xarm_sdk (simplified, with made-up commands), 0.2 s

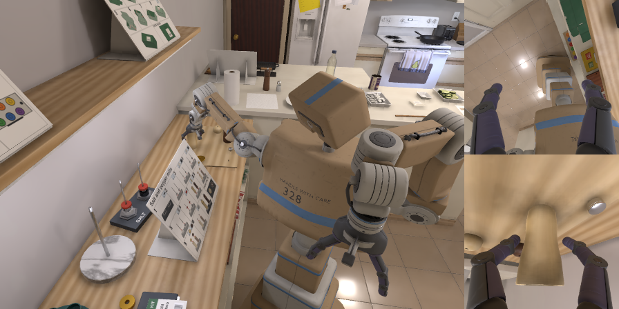R -239 -813 72, -26 -46 -85, 86 -50 0, 70, tips 0 -43 146, 0 43 147. L 378 157 374, 0 0 -100, 0 -100 0, 126, tips 0 75 146, 0 -74 147. Base. Camera 800 150 902, -69 -45 -56, -55 83 1
right.set_servo_cartesian([-239.1, -812.6, 71.9, 179.9, 31.8, 59.8])
right.set_gripper_position(468)
right.move_thumb(0.0, -43.4, 146.3)
right.move_index(0.0, 42.7, 146.6)
left.set_servo_cartesian([377.8, 157.2, 374.1, -179.9, 0.1, 0.0])
left.set_gripper_position(850)
left.move_thumb(0.0, 74.5, 146.0)
left.move_index(0.0, -74.1, 146.5)
base.move(0.0, 0.0, 0.0)

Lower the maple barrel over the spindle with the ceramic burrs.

right.set_servo_cartesian([-239.4, -812.2, 71.6, 179.9, 31.8, 59.8])
right.set_gripper_position(400)
right.move_thumb(0.0, -38.5, 146.3)
right.move_index(0.0, 37.7, 146.6)
left.set_servo_cartesian([377.7, 157.0, 374.2, -179.9, 0.1, 0.0])
base.move(0.1, 0.0, 0.0)
